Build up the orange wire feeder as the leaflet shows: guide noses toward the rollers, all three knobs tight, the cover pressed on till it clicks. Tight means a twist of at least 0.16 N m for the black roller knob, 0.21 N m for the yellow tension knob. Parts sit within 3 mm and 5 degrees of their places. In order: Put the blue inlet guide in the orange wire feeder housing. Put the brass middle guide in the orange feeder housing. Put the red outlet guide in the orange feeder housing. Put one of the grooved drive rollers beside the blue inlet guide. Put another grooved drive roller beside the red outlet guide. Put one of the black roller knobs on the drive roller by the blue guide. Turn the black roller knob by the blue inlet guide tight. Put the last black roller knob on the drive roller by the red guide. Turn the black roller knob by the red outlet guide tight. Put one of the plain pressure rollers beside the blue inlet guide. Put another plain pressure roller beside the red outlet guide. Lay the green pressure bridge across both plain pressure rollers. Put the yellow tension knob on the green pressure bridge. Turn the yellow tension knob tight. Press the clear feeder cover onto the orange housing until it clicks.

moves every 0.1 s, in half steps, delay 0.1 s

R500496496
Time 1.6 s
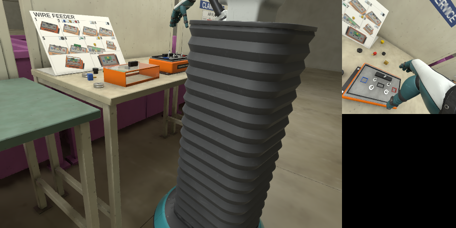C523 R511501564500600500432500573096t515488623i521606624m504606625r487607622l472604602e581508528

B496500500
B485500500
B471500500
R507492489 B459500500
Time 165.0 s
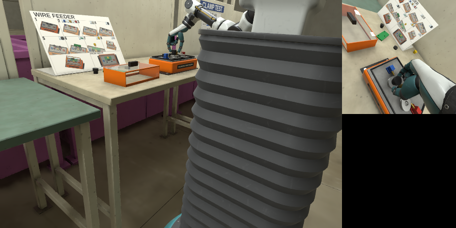C523 R507533555501600500401501490019t516523625i515571625m507543573r490540565l479539559e574502494

R500492496500412502500
R500492496500430502500m500500501
R501494494500452500500
R500496496500474500500
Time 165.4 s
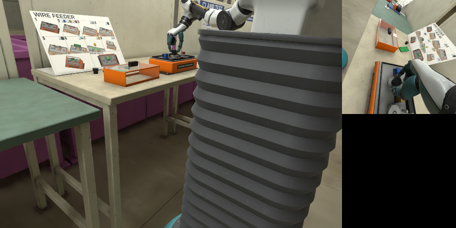C523 R507533554500600500415500447019t516523625i515571625m507543574r490540566l479539559e563490499

hold
hold
Rt499502500i500498500
Rt499505500i500495500
R500496496500502500500t500505500i500495500
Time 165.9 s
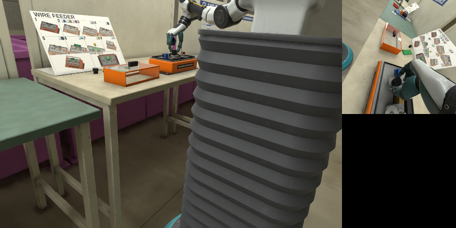C523 R507533555500600500416500446016t515525625i515569626m507543574r490540566l479539559e561488500

Rt500505500i500494500
R502496496500506500500t500505500i500500499
R502496496500526500500t500504499i501494499
R502496498500552500500t501511496i502487496m500500497r500500498l500500498
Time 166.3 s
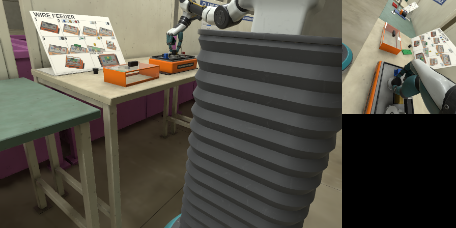C523 R507533555500600500414500450012t515529625i515568625m507543574r490540566l479539559e564491499

R502496498502576500500t502518494i503479494r500500497
R502496496502592500500t503519494i503479493m500500497r500500497l501500497
R502496496500600500500t503518494m500500497r500500497
R500496498500606500500m500500497r500500497l501501498
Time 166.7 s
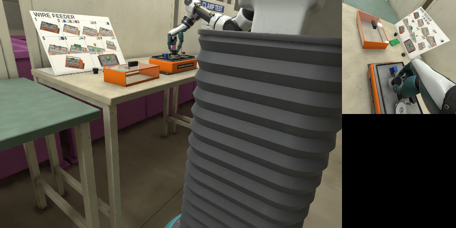C523 R507533554500600500400500503010t514530624i515566625m507543571r490540563l479539556e576505492

R500496498500610500500m500500497r500500497l500500498
R500496498502612500500m500500497r500500497l500500498
R502496498502616498500
R502496498500618498500m500500497r500501498l500501498
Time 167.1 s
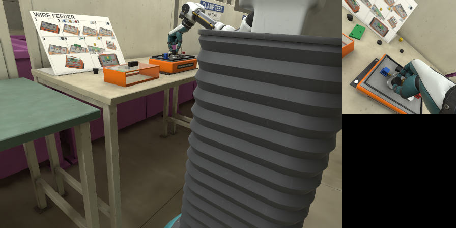C523 R507533554499600499431500573010t516530624i515566625m507543567r490540559l479540554e570514479

R502496498500618498500
R502496498500620498500
R502496498500622498500t500518494m500501498r499501499l500501499
R502496498500616496500
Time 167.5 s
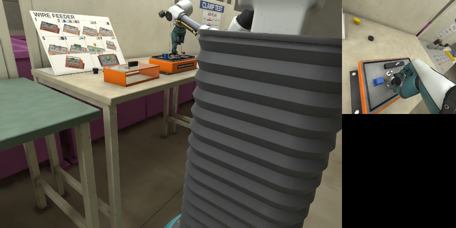C523 R507533554499600499510501600010t517530624i515566625m507543564r491541558l479541552e552511472

R502496498502604496500
R502494498502580498500i503481494m500501499r500501499
R502494496500552500500
R504494496500526500500
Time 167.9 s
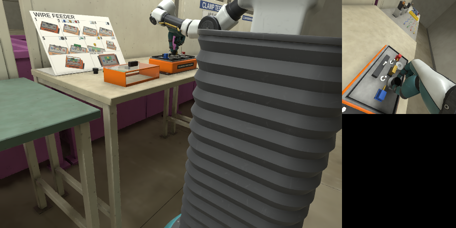C523 R507533555500600500571500570011t516529624i516565625m507545562r490542556l478541551e540499476

hold
hold
R500496496500500500500
hold
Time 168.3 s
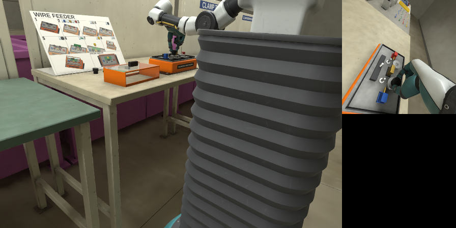C523 R507533555500600500574500567011t516529624i516565625m507545562r490542556l478541551e540498476

hold
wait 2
R502496496t500511497i501490497
R502496496500492502500t500501500i500499500
R502496496500472502500t500498500i500502500
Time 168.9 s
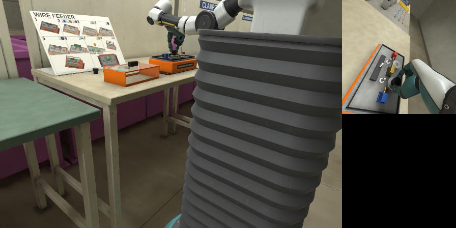C523 R507533555500600500574500567012t516528624i516565625m507545562r490542556l478541551e540499476

R502496496500446500500t500496500i500504500
R502496498500416500500
R500496498500392500500i500501500
R500496498500380502500t499499500i500501500m500499505r500500503l500499502
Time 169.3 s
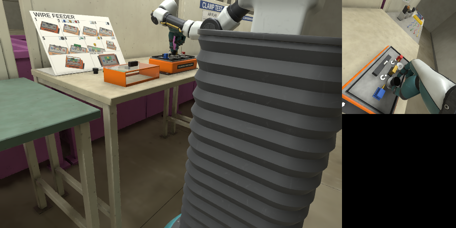C523 R507533554500600499537501593018t516524624i516569625m507545562r490542556l478541551e550509472

R500496498500378502500m500498507r500499504l500498505
R500496498502378502500m499499508r500498507
R498496498502380502500i499501500m499500506r500499505l500500503
R498494496500382502500m500500504r500499505l500500503
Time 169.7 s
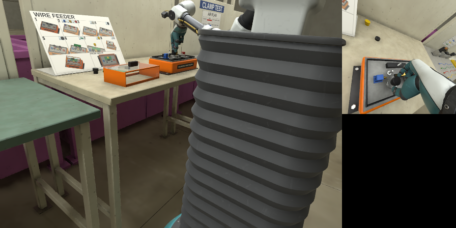C523 R507533555501600500445501583018t515524624i515570625m506543571r490540563l478540556e568514478

R498494496500382502500r500500502l501500502
R500494496500386502500m500500502r500500502
R500494498498390502500l501500501
R500492498498394504500
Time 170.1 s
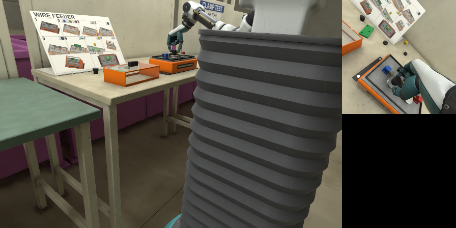C523 R508533555502600501401502517018t515524624i515571625m506543574r490540566l479540559e575506491

R498492498498402504500
R498494496498412502500
R498492496498430502500
R501494494500452502500
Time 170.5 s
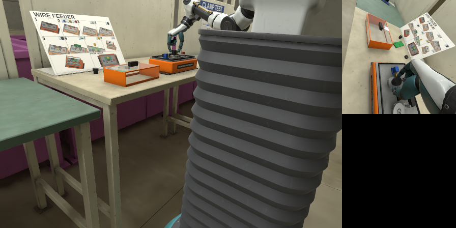C523 R507533555500600500410500456018t515524624i515571625m506543574r490540566l479540559e564492499

R503494494500474500500
hold
hold
hold
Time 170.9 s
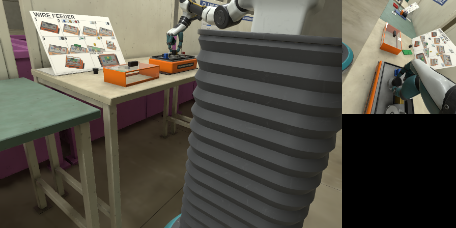C523 R507533554500600500416500446018t515524624i515571625m506543574r490540566l479540559e561488500

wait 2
Rt499505500i500495500
R500496498500502500500
Rt500504500i500495500
R500496498500508500500t500504500i500499500
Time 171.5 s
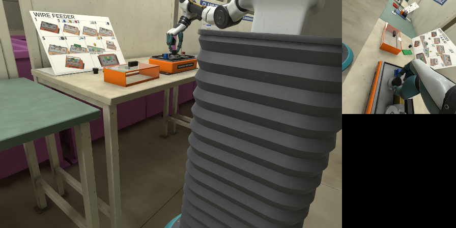C523 R507533555500600499415500447013t515528624i515568626m506543574r490540566l479540559e561488500

R500496496500526500500t501503499i501495499
R502496496500550500500t501510497i502489497m500500498r500500498l500500499
R502498496500576500500t501516495i502483495m500500497r500500497l500500497
R502498496502592500500t502517495i502481494m500500497r500500497
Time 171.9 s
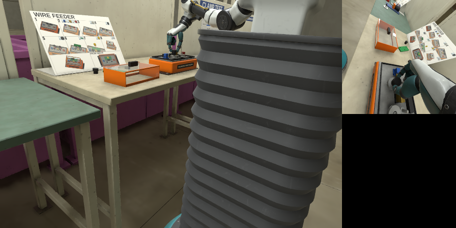C523 R507533555501600499405500469011t514529624i516567625m506543573r490540565l479540558e570498496

R502496496502602500500t503518495i503480494m500500497r500500497l501500498
R500496498500606500500m500500497r500500497l501501498
R500496498500608500500m500500497r500500497l501501498
R500498498500612498500m500500497r500500497l500500498
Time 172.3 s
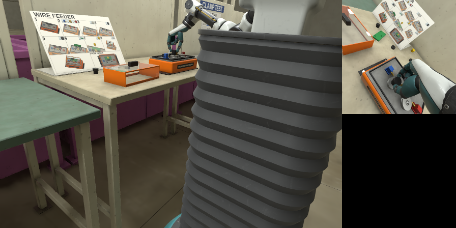C523 R507533554500600499409500541010t514530624i517566626m506543569r490540561l479540555e576510486

R500498498500616498500i501480493m500500497r500500497l500500498
R500498498502618498500
R500498498502618498500m500500497r500501498l500501498
R502496498500620498500
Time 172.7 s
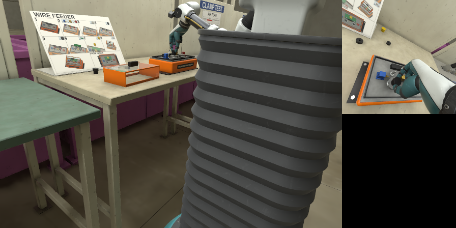C523 R507533554499600499468500595010t515530624i515566625m506543565r490540558l479540553e561514474

R502496498500620498500
R502496498500614496500t502515495i503484495m500501499r499501499l500501499
R502496498500604496500t501509497i502491497
R502496498502580498500i501492498m500501499r500501499
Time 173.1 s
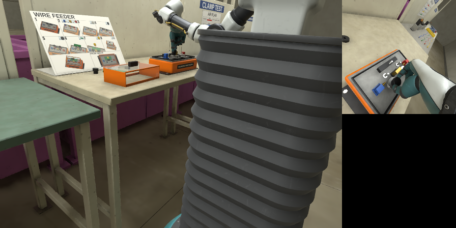C523 R507533555499600499548501588011t516529624i516565625m506544563r490541557l478542551e544504474

R502496496502552500500r500502499
R502496496500526500500t501509498i500493499
Rt501510498i501492498
Rt501512497i501490497
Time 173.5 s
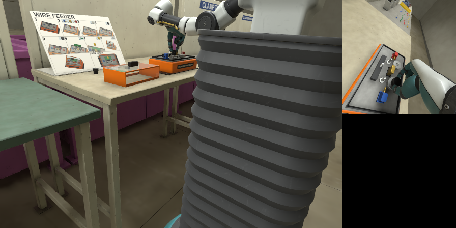C523 R507533555500600500574500567012t516528624i515565625m506545562r490543556l478542551e540498477

Rt501514496i501488496
Rt501516495i501487496
Rt500507499i501494499
R500496496500498500500t500499500i501500500
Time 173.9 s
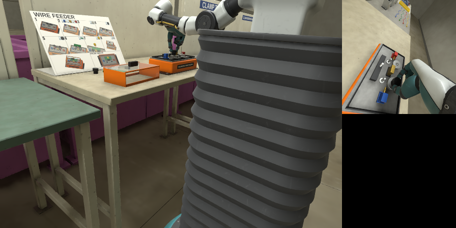C523 R507533555500600500574500567012t516528624i515565625m506545562r490543556l478542551e540498477

R500496496500482500500t500497500i501503500
R500496498500458500500t500497500i500503500
R502498498500428500500i500502500
R502496498500400500500t500498500m500500502r500499501l500499501
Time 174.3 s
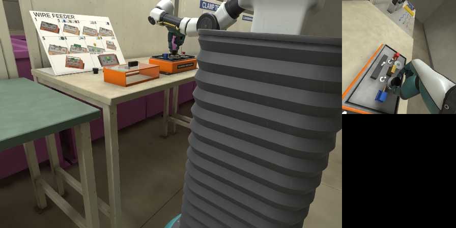C523 R507533555500600499552501585017t516525624i516568625m506545562r490543556l478542551e545505474

R502496496500384502500m500499506r500499502
R502496496502378502500t499499500i499501500m500498507r500498506l501498505
R500496498502380502500m500499507r500499504l500499503
R498496498500380502500m500500506r500499507l501499505
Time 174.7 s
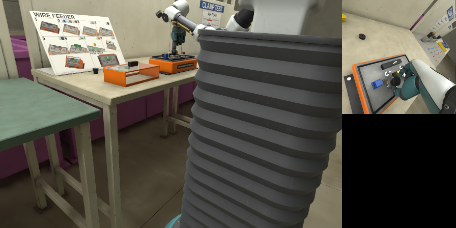C523 R507533555501600500471501596018t515524624i515570625m506543570r490541561l478540555e562514474

R498494498500382502500m500500502l500499504
R500494496500382502500m500500502r500499503l501499504
R500494496500384502500m500501502r500500501l500500502
R500494496498390502500r500500501
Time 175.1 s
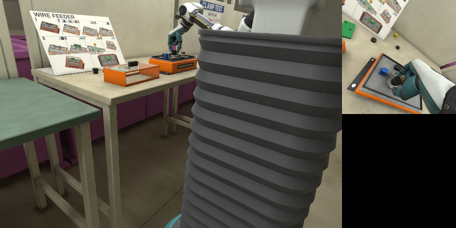C523 R507533555502600501409501542018t515523624i515570625m507543573r490540565l479539559e576510486

R500494498498394502500
R500494498498398502500
R498494498498406502500
R500494496498424502500
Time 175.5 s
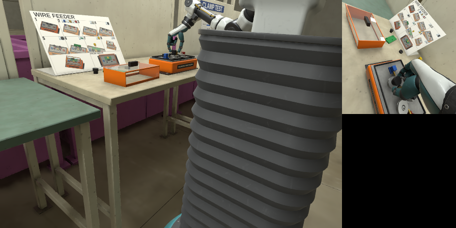C523 R507533555501600500404501471019t515523624i515570625m507544574r490540566l478539559e568497497

R501492494500444502500
R501494494500466500500
R502494496500486500500
hold
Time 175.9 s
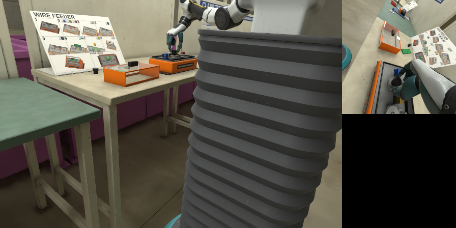C523 R507533554500600500416500446019t515523624i515570625m507544574r490540566l478539559e561488500

hold
hold
Rt500505500i500495500
R498496496500502500500
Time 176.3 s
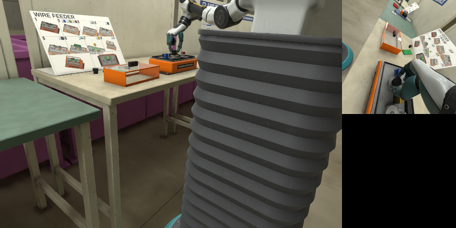C523 R507533555500600500416500446017t515525624i515569625m507544574r490540566l478539559e561488500

Rt500505500i500495500
R502496496500506500500t500504500i500501500
R502496496500526500500t500503499i501495499
R502498498500550500500t501511497i502487497m500500497r500500498l501500498
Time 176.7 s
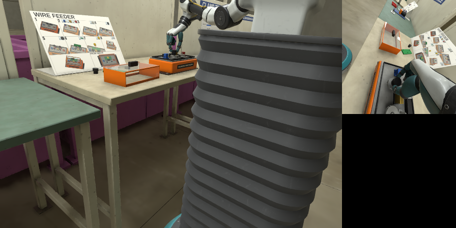C523 R507533555500600500412500453013t515528624i515568626m507544575r490540566l478539559e564491499

R500498498502576500500t502517495i503480494r500500497
R502496498502594498500t503518494i503480493m500500497r500500497l501500497
R502496496500604500500t502519494i502479493m500500497r500500497
R500498498500604500500m500500497r500500497l500500498
